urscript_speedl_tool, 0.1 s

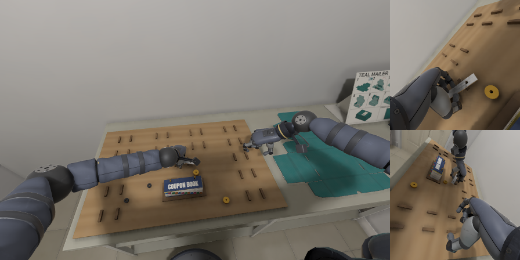R 260 564 388, 0 100 0, -98 0 21, 37, tips 15 11 113, 15 83 114, 6 43 74, -10 40 66, -21 39 59. L -63 669 408, 0 100 0, -19 0 -98, 6, tips 18 -31 107, 18 -61 108, 6 -44 65, -10 -42 57, -22 -41 52. Base. Camera 1549, 0 73 68, 100 0 0

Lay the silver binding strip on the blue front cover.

speedl(in_tool([0.001, -0.001, 0.006, 0.00, 0.00, -0.63]), a=5) # right
rq_move(156) # right
set_thumb([0.000, 0.000, 0.000]) # right
set_index([0.000, 0.000, 0.000]) # right
set_middle([0.000, 0.000, 0.000]) # right
set_ring([0.000, 0.000, 0.000]) # right
set_little([0.000, 0.000, 0.000]) # right
speedl(in_tool([-0.001, -0.005, -0.071, 0.00, 0.00, 0.00]), a=5) # left
rq_move(255) # left
set_thumb([0.000, 0.000, 0.000]) # left
set_index([0.000, 0.000, 0.000]) # left
set_middle([0.000, 0.000, 0.000]) # left
set_ring([0.000, 0.000, 0.000]) # left
set_little([0.000, 0.000, 0.000]) # left
set_base([0.000, 0.000, 0.00])
